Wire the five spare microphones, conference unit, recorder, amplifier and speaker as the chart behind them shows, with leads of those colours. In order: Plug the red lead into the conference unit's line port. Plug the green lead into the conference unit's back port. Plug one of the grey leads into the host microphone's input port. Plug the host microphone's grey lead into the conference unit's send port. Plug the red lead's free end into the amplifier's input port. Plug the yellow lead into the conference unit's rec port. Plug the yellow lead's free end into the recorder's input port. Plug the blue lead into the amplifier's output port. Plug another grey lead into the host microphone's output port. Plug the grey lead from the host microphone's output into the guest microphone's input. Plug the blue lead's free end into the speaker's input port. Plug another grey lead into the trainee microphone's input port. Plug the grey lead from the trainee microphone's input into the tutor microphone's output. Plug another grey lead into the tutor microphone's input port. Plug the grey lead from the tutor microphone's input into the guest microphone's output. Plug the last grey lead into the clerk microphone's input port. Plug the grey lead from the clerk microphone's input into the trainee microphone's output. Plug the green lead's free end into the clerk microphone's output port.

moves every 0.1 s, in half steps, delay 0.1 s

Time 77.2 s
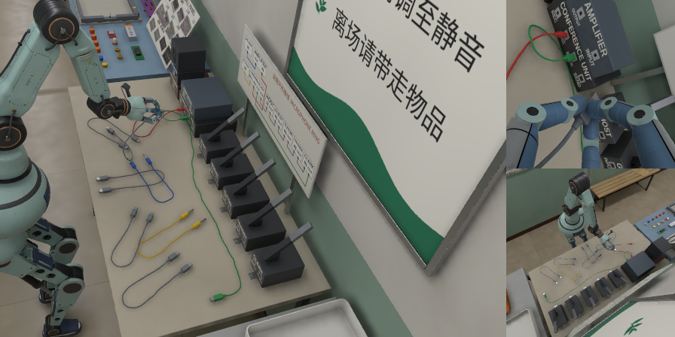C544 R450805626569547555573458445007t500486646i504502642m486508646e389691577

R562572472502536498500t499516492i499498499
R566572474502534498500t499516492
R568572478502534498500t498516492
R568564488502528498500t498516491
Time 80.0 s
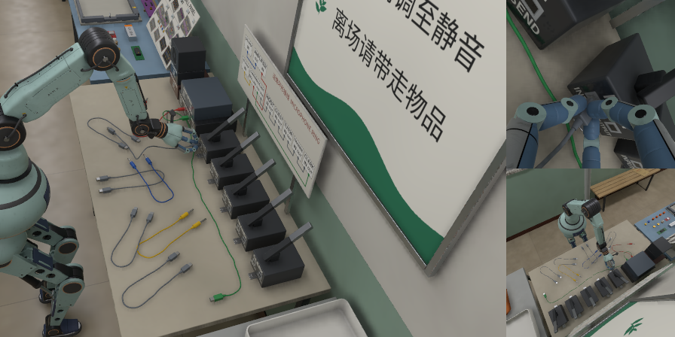C544 R483831622578556530557459429007t500487646i504502641m486509646e410714587

R504500502t499515492i493496496m516485489
Rt499515492
Rt499515492i493496495
Rt499517490i490494493m519483486
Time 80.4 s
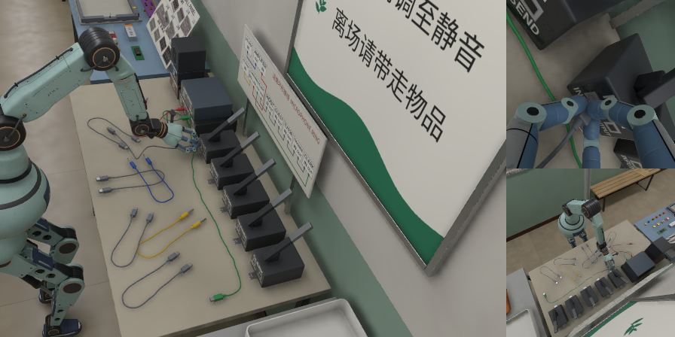C544 R483831622578555530557459429006t500487646i503502641m486509646e410714587

R502500502t499524485i482490485m527479478
R500500502t499520488i485491488m524483483
Rt500508496i494497496m509493495
R500502500t500499500i501501500m499500500
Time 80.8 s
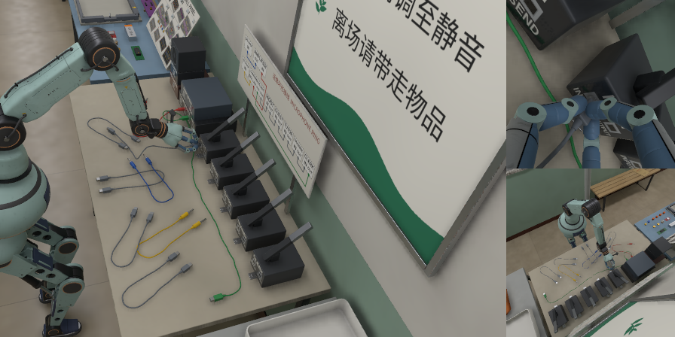C544 R483831622578555530557459429006t500487646i503501641m486509646e410714587

Rt500497500i503502500m497501500
Rt500495500i505503501m496502500
Rt500493500i511506503m494502500
Rt500493500i511507504m494502500
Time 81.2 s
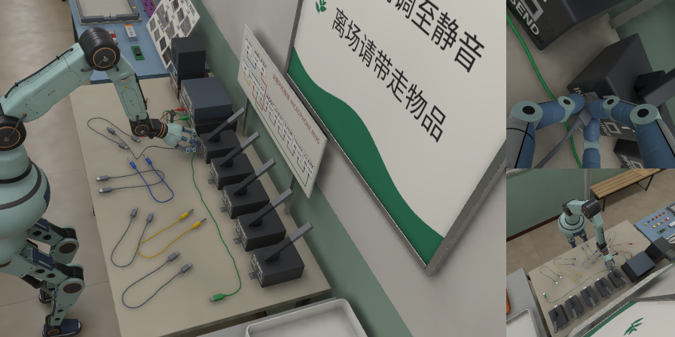C544 R484831622578555530557459429016t500482646i508504642m482511646e410714587

Rt500496501i510506504m498500501
Ri507504503m501499501
R496502498
R494504494500500498500
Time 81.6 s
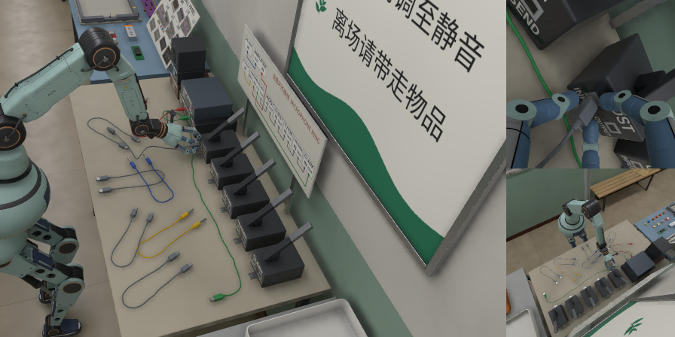C544 R483831622578555530557459429028t500477647i517510646m480512647e410714587

R496504494502500496500
R498504498502500496500
hold
hold
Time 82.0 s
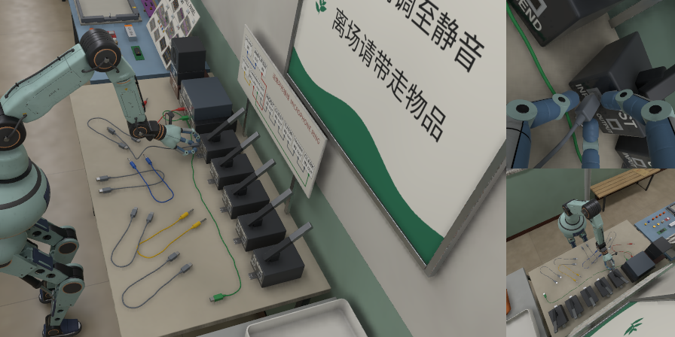C544 R483832621579553530556458428028t500478647i518511646m481511647e410715587

hold
Rt500506500i496498501m505497500
hold
Rt500506499i496498500m505497499
Rt500506499i495497499m505497499
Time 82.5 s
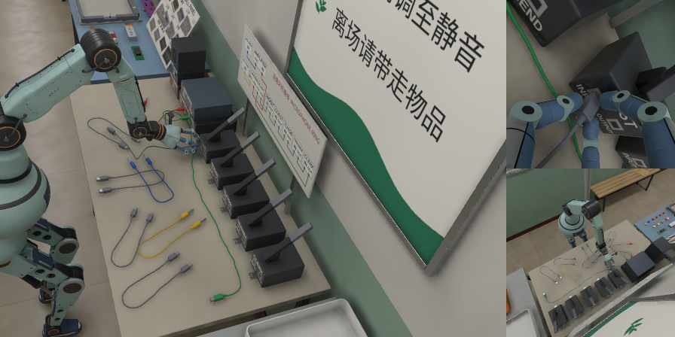C544 R483832621579553530556458428019t500483647i515509647m485509647e410716587

Rt500501499i495497499m501499499
Ri495497500
Rt500501499i498499500m502499499
Rt500511496i490494494m513492494
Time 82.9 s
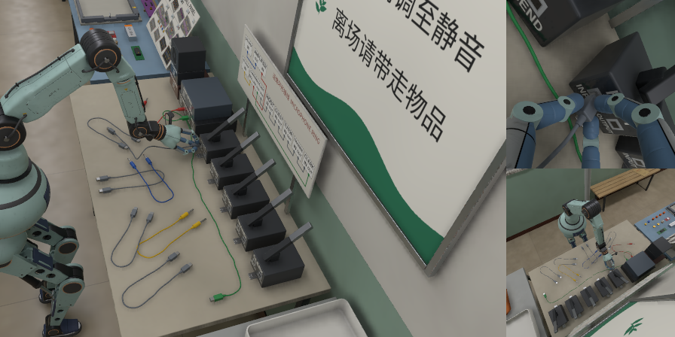C544 R483832621579553530556458428015t500483647i510506647m485509647e410716587

Rt500520490i480488484m524486484
Rt500527484i473484476m532481475
R504500500t500524486i477486481m529481477
R510502504t500517490i484490488m522484484
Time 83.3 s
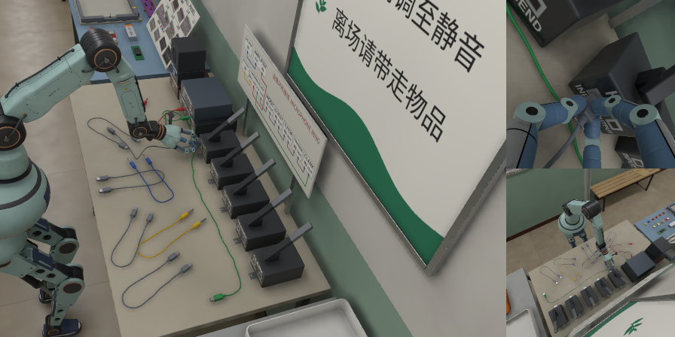C544 R483832621579553531556458428009t500487646i507504644m488509646e410716587

R516502506t500519489i481489486m524482482
R522502508t500522487i479488484m527481479
R524504510t500525485i477487481m530480475
R522504508i477486480m531482475
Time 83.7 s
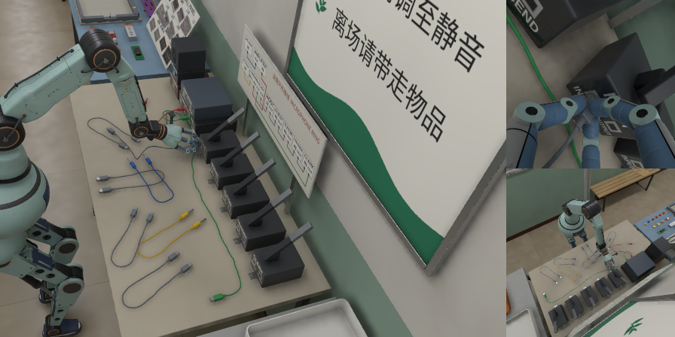C544 R484832622579553530556458428008t500486646i506503643m487508646e411716587

R518504508500500498500
Ri477487481
R512502504
hold
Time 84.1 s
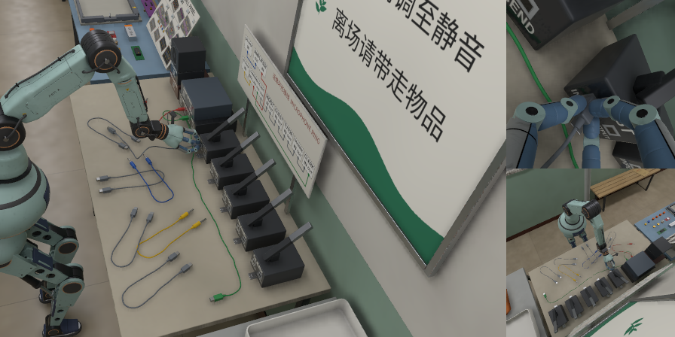C544 R485832622579553530556458428008t500486646i506503643m487508646e411716587

hold
hold
hold
hold
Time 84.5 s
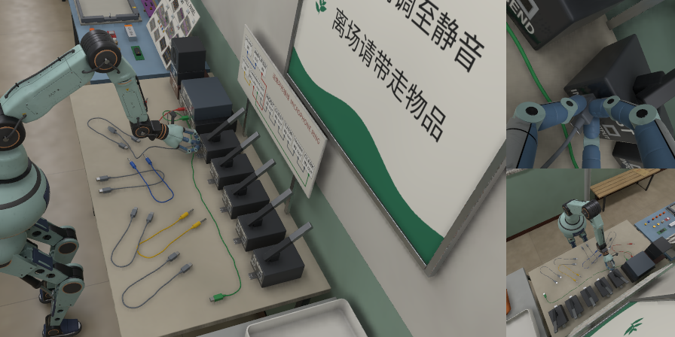C544 R485832622579553530556458428008t500486646i506503643m488508646e411716587

Rm530481476
hold
hold
hold
